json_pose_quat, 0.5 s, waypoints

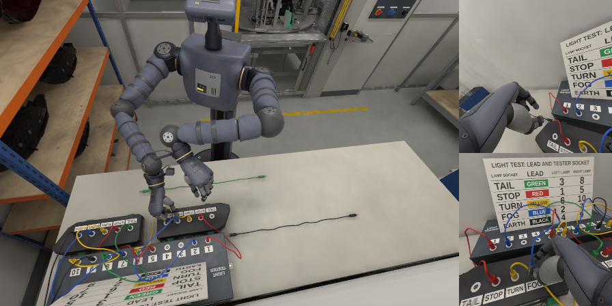R 660 94 114, 0 60 -80, 100 0 0, 0, tips 15 37 124, 16 59 126, 6 45 63, -10 43 56, -22 42 51. L 606 184 263, 22 22 -95, -32 -91 -28, 6, tips 15 -31 125, 15 -62 125, 7 -43 74, -10 -40 66, -21 -39 59. Base. Camera 869 345 908, -59 -16 -79, -34 94 6
{"right": {"position": [0.660, 0.094, 0.114], "rotation": [0.226, -0.672, -0.669, -0.224], "gripper": 0.000, "thumb": [0.015, 0.037, 0.124], "index": [0.016, 0.059, 0.126], "middle": [0.006, 0.045, 0.063], "ring": [-0.010, 0.043, 0.056], "little": [-0.022, 0.042, 0.051]}, "left": {"position": [0.606, 0.184, 0.263], "rotation": [0.128, -0.972, 0.175, -0.092], "gripper": 0.006, "thumb": [0.015, -0.031, 0.125], "index": [0.015, -0.062, 0.125], "middle": [0.007, -0.043, 0.074], "ring": [-0.010, -0.040, 0.066], "little": [-0.021, -0.039, 0.059]}, "base": [0.000, 0.000, 0.000]}

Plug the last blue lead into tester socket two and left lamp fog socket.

{"right": {"position": [0.660, 0.093, 0.110], "thumb": [0.015, 0.046, 0.122], "index": [0.018, 0.049, 0.124], "little": [-0.021, 0.042, 0.052]}, "left": {"gripper": 0.007, "thumb": [0.015, -0.031, 0.124]}}
